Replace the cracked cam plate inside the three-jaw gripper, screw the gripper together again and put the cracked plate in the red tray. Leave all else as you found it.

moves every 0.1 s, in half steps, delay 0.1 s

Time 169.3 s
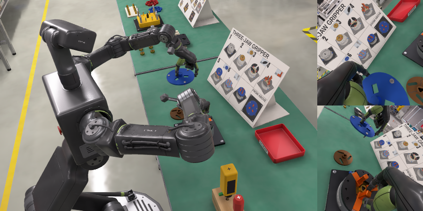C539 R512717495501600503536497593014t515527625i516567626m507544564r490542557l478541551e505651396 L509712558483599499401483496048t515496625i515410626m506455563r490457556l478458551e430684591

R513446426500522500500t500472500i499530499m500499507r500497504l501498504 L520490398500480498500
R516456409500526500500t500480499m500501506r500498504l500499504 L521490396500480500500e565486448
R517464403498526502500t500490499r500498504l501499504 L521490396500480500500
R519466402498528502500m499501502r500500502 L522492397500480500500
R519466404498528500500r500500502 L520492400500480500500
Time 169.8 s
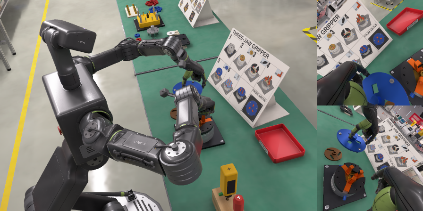C539 R517705474501600503554497584064t515493624i515601625m507543573r490540564l479539558e492656374 L515710530485599496404485478048t515496625i515410626m506455563r490457556l478458551e447681576

R519466404498528500500m500500501 L520492400500480500500e556474425
R519466404498528502500 L519498404500480498500e548470427
R519466402498528502500 L513522426500486498500e535490440
R519466402496528501500r500500501 L508544451500490500500e518514459
R519464404496528501500 L502532479
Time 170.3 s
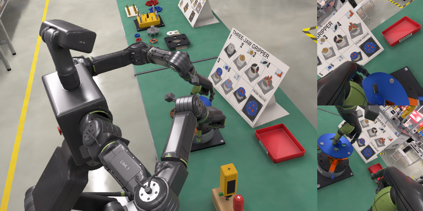C539 R522696447501600503574498567065t515492624i515601625m506543574r490540565l479539559e476668360 L520713505486599495409485462048t515496625i515410626m506455563r490457556l478458551e458679559

R519464404498528500500 L499508496
R517464403498528500500 L496498503
R519464402496528503500e476534491
R521464402496528503500
R519472406498528500500
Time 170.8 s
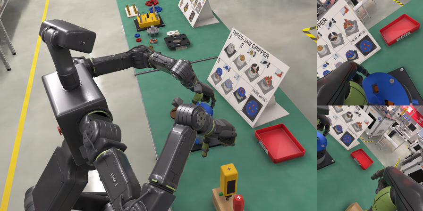C539 R528687421500600501589500546065t515492624i515601625m506543574r490540566l479539559e467678356 L520716504486599494409485461048t515496625i515410626m506455563r490457556l478458551e458680558

R515502423498522500500
R509528445498516500500
R505526473
R500508492
hold
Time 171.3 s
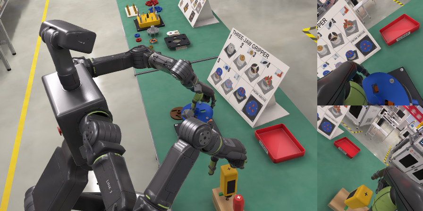C539 R531690406499600501595500533065t515492624i515601625m506543574r490540566l479539559e462683354 L520716504486599494409485461048t515496625i515410626m506455563r490457556l478458551e458680558

hold
hold
hold
R496496503 L496496503
hold
Lt502480499
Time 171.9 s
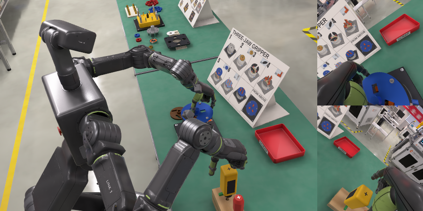C539 R531690406500600501595500533065t515492624i515601625m506543574r490540566l479539559e462683354 L520716504486599494409485461048t515496625i515410626m506455563r490457556l478458551e458680559

R496496501
hold
hold
L498502498
L498508498
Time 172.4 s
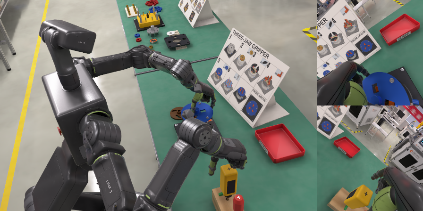C539 R531690406500600501595500533065t515492624i515601625m506543574r490540566l479539559e462683354 L520717504486599494409485461048t516496625i515410626m506455563r490457556l478458551e458680559

L498512500
L498512500
L498514500
L498514500
L498514500
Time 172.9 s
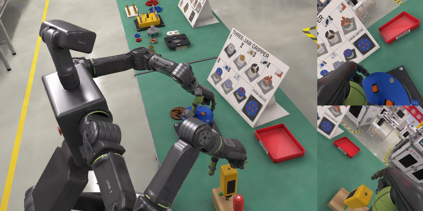C539 R531690406500600501595500533065t515492624i515601625m506543574r490540566l479539559e462683354 L521721504486599494409485461048t516496625i515410626m506455563r490457556l478458551e458682558

L498512500
L496506501
hold
hold
hold
L498498502
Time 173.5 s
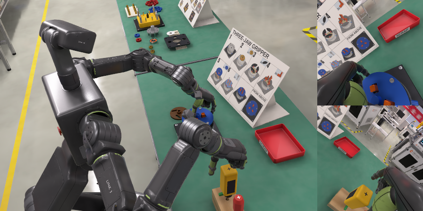C539 R531690406500600501595500533065t515492624i515601625m506543574r490540566l479539559e462683354 L521723504486599494409485461048t516496625i515410626m506455563r490457556l478458551e458684558

L496502503
L496506503t500480499
L496506501
L496506501
L496506501
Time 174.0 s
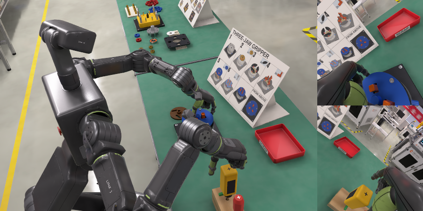C539 R531690406500600501595500533065t515492624i515601625m506543574r490540566l479539559e462683354 L520725504486599494409485461048t516496625i515410626m506455563r490457556l478458551e457685559

L498506500
L498506500
L498506500
L498508500
hold
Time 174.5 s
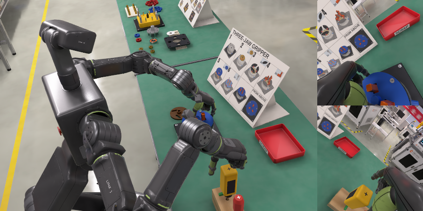C539 R531690406500600501595500533065t515492624i515601625m506543574r490540566l479539559e462683354 L521728504487599494409485461048t515496625i515410626m506455563r490457556l478458551e457686559

L496500501
hold
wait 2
Ri501501500m500500504r500500501
Rt500498500i503502500m499503521r500499514l500499504
Rt500497499i505503499m498525542r498511539l500501526
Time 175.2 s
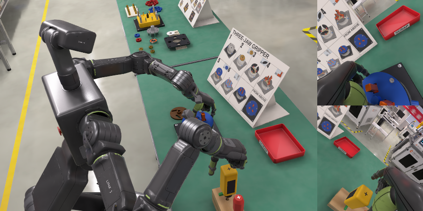C539 R531690406500600501595500533066t515492624i516602625m506543581r490539570l479538560e462683354 L520729504487599494409485461048t515496625i515410626m506455563r490457556l478458551e457687559

Rt500496499i505503499m498549543r495545553l497524546
Rm499557527r497561539l493560539
Ri501502500m500534510r499549515l493560517
Rm500519501r502526500l497537498
Rr501512498l500513495
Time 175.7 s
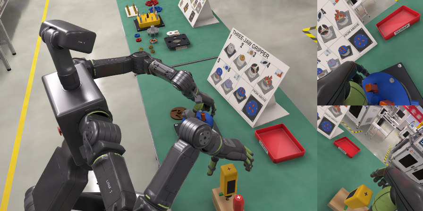C539 R531690406500600501595500533096t515488623i521607624m504602626r487600623l472598606e462683354 L520729504487599494409485461048t515496625i515410626m506455563r490457556l478458551e457687559

R496498501t500505501i500491501m500495499r500496499l500495502
R498508502t500512501i500488501m500489499r500490499l500491504
R498520502t500515501i500486501m500489500r500489500
R498526500t500513500i500488500m500488500r500488500l500490502e492518502
R498526500t500512500i500488500m500488500r500489500l500494501
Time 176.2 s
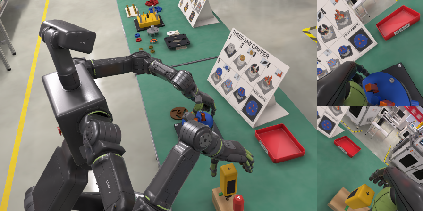C539 R531694406499600501595500532073t515503624i521590626m504592625r487591622l473589609e461685354 L520729504487599494409485461048t515496625i515410626m506455563r490457556l478458551e457687559

R498522500t500504500i500499500m500498500r500494500l500498500
R498520500t500509500i500497500m500498500r500497500l500499500
R496520501t500501500i500499500
R496522501t500505500i500495500m500496500
R498520500t500501500i500499500m500499500r500499500
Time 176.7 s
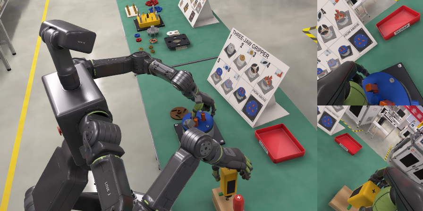C539 R531700406500600501595500533058t515511624i521583625m504585625r487583622l473585609e458688354 L520729504487599494409485461048t515496625i515410626m506455563r490457556l478458551e457687559

R498518500t500506500i500498500m500499500
R496518503t500499500i501500500m500498500
R496518503i501500500
R498510500i500501500
hold
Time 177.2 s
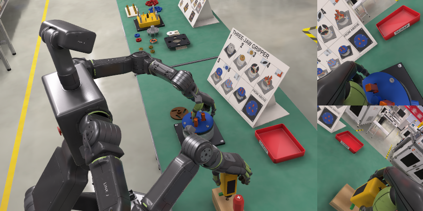C539 R531705406500600501595500533055t515512624i522582626m504583625r487583622l473585609e456689353 L520729504487599494409485461048t515496625i515410626m506455563r490457556l478458551e457687559

Ri499500500
hold
Rt500505500i500495500m500495500r500495500l500496500 L498500500t500485500i501516500
Lt500495500i500505500
Ri500495500m500495500r500495500l500496500 L496498501500500500500t500501500i500499500
Rt500504500i500495500m500495500r500495500l500496500 Lt500503500i500497500
Rt500504500i500495500m500495500r500495500l500496500 Lt500505500i500496500
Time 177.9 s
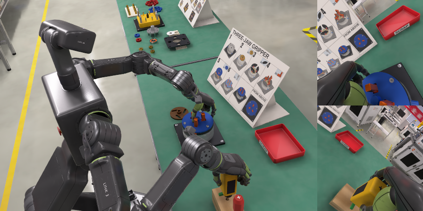C539 R531705406500600501595500533046t515516624i521577626m504577625r488578622l472580609e456689353 L520729504487599494409486461051t515497624i515408625m506455563r490457556l478458551e457687559

Rt500504500i500494500m500495500r500495500l500496500 Lt500511500i500490500m500501505r500501502l500501501
Rt500499500i500494500m500495500r500495500l500496500 Lt500508500i500492500m500502507r500502506l501502505
Ri500499500m500495500r500495500l500496500 Lm500501509r500501504l500501504
Ri500501500m500495500r500495500l500496500 Lm500500506l500501503
Rt501517497i500492498m500498499r500496500l500494500 Lm500499504r500500502l500500502
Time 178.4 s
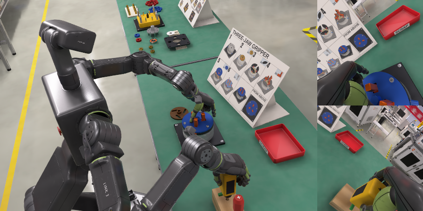C539 R531705406500600501595500533040t515516625i521572626m504570626r488569622l472574609e456689353 L520729504487599494409485461065t515508624i515399625m506457571r490459561l478460555e457687559

Rt503533491i500482495m500494497r500497500l500495500 L498498500
Rt504544484i499477493m500490496 Lr500500502l501500502
Rt504541485i499476493m500488496 Lm500500501r500500502
Ri499474492m500486495r500498500l500498500 Lr500500502l500500502
L496494503r500500502
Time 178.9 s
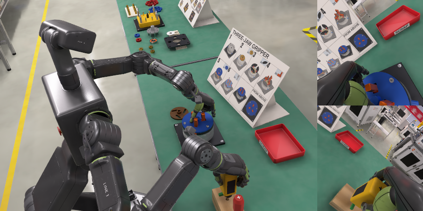C539 R531705406500600501595500533036t515521624i521572626m504572625r488566622l472568609e456689353 L520729504487599494409485461065t515508624i515400625m506456574r490459563l479460558e457687559

L496494503500500498500l500500501
L498492500r500501501
L498490500
R498492500 L498480500
R498466500 L498462500
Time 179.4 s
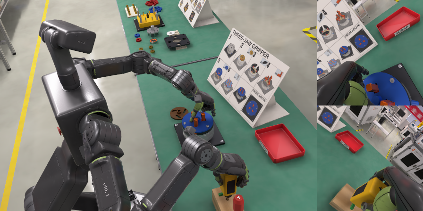C539 R531705406500600501595500533036t515521624i521572626m504571625r488564622l472567609e456689353 L520727504487599494409486461064t515507624i515400625m506456574r490460566l478460559e457686559

R498434502e527482505 L496444501500502500500e508466498
R496418503e536476507 L488436500501510496500e500464510
R497414505e536468507 L480440500500518490500e493476524
R496414519498502500500 L473454499499524486500e485486534
R494420540498506500500 L469466500499530484500
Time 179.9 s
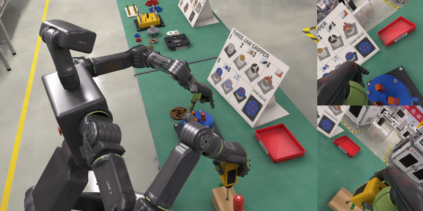C539 R531691406500600501595500532036t515521624i521572626m504571625r488564622l472567609e463684354 L519715504490599495406489468064t515507624i515400625m506456574r490460566l478460559e457680561

R490444569500512500500 L467474501498532482500
R489472594500518498500 L467474499498532482500
R487486607500520498500 L467474499498532482500
R487488607500520500500 L469474498498532482500
R487486607502520500500e558418551 L469476498498530482500
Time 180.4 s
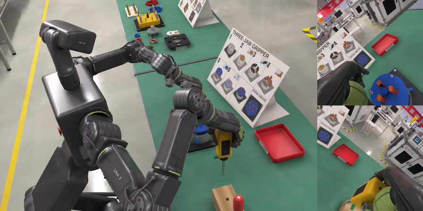C539 R529679428500600500598500519036t515521624i521572626m504571625r488564622l472567609e479662362 L511706503507600494400507499064t515507624i515400625m506456574r490460566l478460559e449680575

R487486607502520500500e556412564 L467474499498530482500
R487484607500520498500e555410577 L467474499498532482500
R487486607500520498500 L467474501499532484500
R485486607502520500500 L467474501499532484500
R487486607502520500500 L467474499498532482500
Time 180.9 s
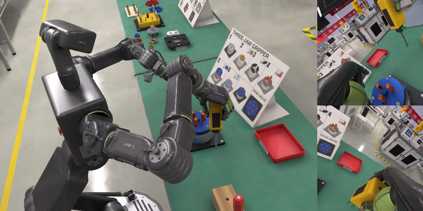C539 R527676457500600500600500501036t515521624i521572626m504571625r488564622l472567609e494639385 L503700503521597489407523528064t515507624i515400625m506456574r490460566l478460559e440681584

R487484607502518500500e531438612 L467476499498532482500
R487484605500518500500e522444618 L471476500498528482500
R485486605500520498500e515454621 L480484500500518490500
R486488599502518498500e507468615
R490490561502510500500e502482571
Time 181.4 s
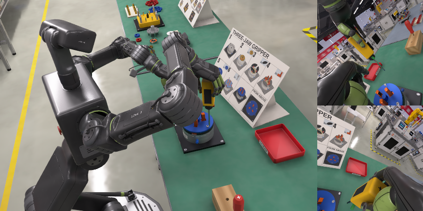C539 R524674483500600500599500484036t515521624i521572626m504571625r488564622l472567609e500627410 L497695502531594483419535547064t515507624i515400625m506456574r490460566l478460559e433682589

R496494519
hold
R499496494
hold
hold
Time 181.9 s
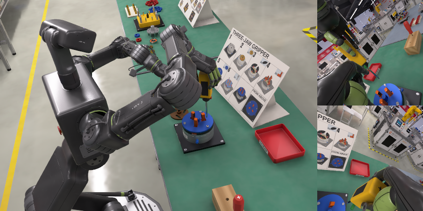C539 R523673491500600501598500480036t515521624i521572626m504571625r488564622l472567609e500625419 L497695502530594483419535548064t515507624i515400625m506456574r490460566l478460559e433682589

hold
hold
hold
L514498491498498500500
L529496484498494498500
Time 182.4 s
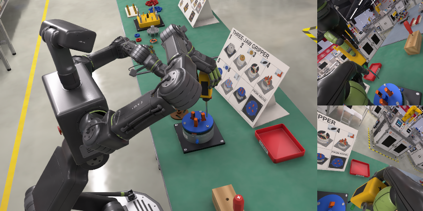C539 R523673491500600501598500480036t515521624i521572626m504571625r488564622l472567609e500625419 L499695502530594483419535547064t515507624i515400625m506456574r490460566l478460559e434682588

L529498484
L522498489
L517498492500500500500
L515496495
R494496501500500500500 L510498498i500496499
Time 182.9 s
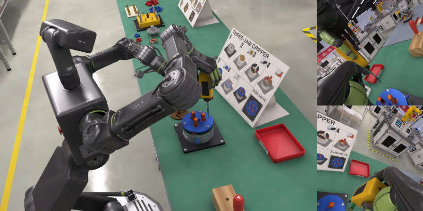C539 R523673491500600501598500480036t515521624i521572626m504571625r488564622l472567609e500625419 L505694499531594483418535545064t515507624i515401626m506456574r490460566l478460559e439682584

L498498500
L478498504
L459498510i500496499
L444500516i500499500
R498494498500498500500 L439502523500498502500e463496528
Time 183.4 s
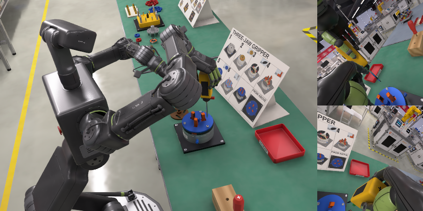C539 R523673491500600501598500480036t515521624i521572626m504571625r488564622l472567609e500625419 L499695501531593483418536545065t515507624i515398625m506456574r490460566l478460559e435683587

R500492498500486500500 L465512546502490508500i500501500e458492533
R500494498502474500500 L494524571505482515500e459494529
R501506496502472502500 L509530582506478519500
R501518496502476502500 L511530583506478517500
R500536498502486500500 L511534583506476517500
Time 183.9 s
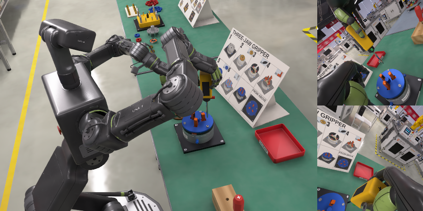C539 R524675491499600502600501499036t515521624i521572626m504571625r488564622l472567609e501628413 L496701519521597490408524533065t515507624i515399625m506456574r490460566l478460559e424682595

R498540500 L509532584506476519500
R496528499 L509532584506476519500
L509532584506476517500
L509532584506478517500
L508530578506480517500
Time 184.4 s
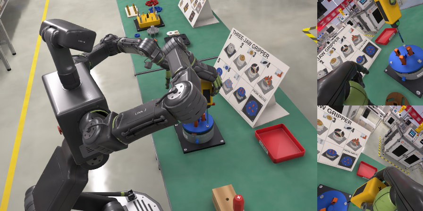C539 R523681491500600503600500501036t515521624i521572626m504571625r488564622l472567609e503631412 L498711542506600498401506512065t515507624i515399625m506456574r490460566l478460559e417682598

L506518548504486509500
L501504516
hold
L497496496500500500500
hold
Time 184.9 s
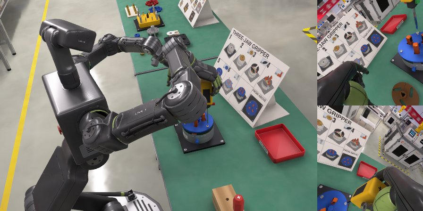C539 R523681491500600503600500501036t515521624i521572626m504571625r488564622l472567609e503631412 L499713549501600499400501506065t515507624i515399625m506456574r490460566l478460559e416682599

hold
hold
L500496498
R500498498
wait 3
R498498500
R496502501
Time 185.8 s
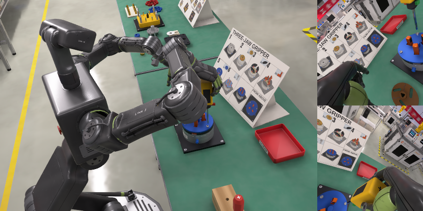C539 R524682491500600503600500501036t515521624i521572626m504571625r488564622l472567609e503631412 L499713549501600499400501506065t515507624i515399625m506456574r490460566l478460559e416682599

R496508501
R496514501
R498518498
R498518498502500502500
R500516498
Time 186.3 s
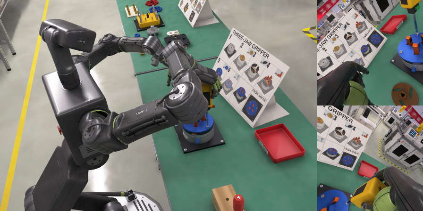C539 R523685491500600503600500501036t515521624i521572626m504571625r488564622l472567609e504633412 L499713549501600499400501506065t515507624i515399625m506456574r490460566l478460559e416682599

R498518498
R498516498
R500514498
hold
hold
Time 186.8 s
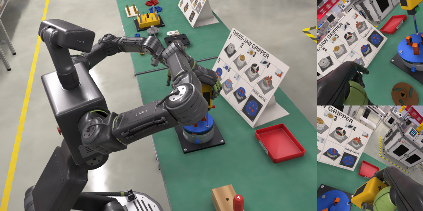C539 R524686491500600504600500501036t514521624i521572626m504571625r488564622l472567609e504633412 L499713549501600499400501506065t515507624i515399625m506456574r490460566l478460559e416682598

R497514495498500500500
hold
R497512496
hold
L500498498
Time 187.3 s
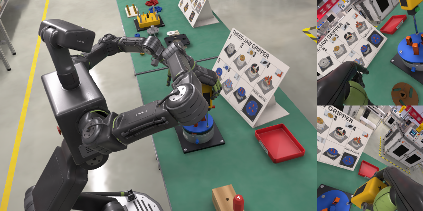C539 R523686491500600504600500501036t514521624i521572626m504571625r488564622l472567609e504633412 L499713549501600499400501506065t515507624i515399625m506456574r490460566l478460559e416682598

R497512496
hold
R497512496
R499514496
hold
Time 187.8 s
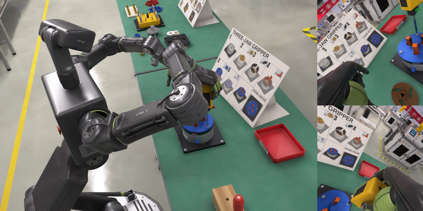C539 R523686491500600504600500501036t514521624i521572626m504571625r488564622l472567609e504634412 L499713548501600499400501506065t515507624i515399625m506456574r490460566l478460559e417682598

hold
hold
hold
hold
R497512496
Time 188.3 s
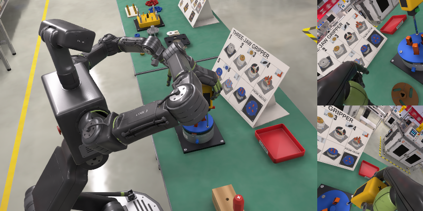C539 R524687491500600504600500501036t514521624i521572626m504571625r488564622l472567609e504634412 L499713549501600499400501506065t515507624i515399625m506456574r490460566l478460559e417682598

R497514496
hold
hold
hold
Rt508539485m501484495
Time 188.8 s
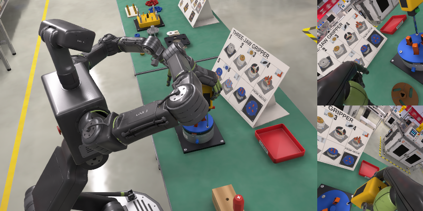C539 R524687492500600504600500501035t509522624i521571626m504573625r488564622l472567609e504634412 L499713549501600499400501506065t515507624i515399625m506456574r490460566l478460559e417682598

Rt515539486
R496514493t520539485
Rt523539485m499481494
Rt526540485
Rt528540484
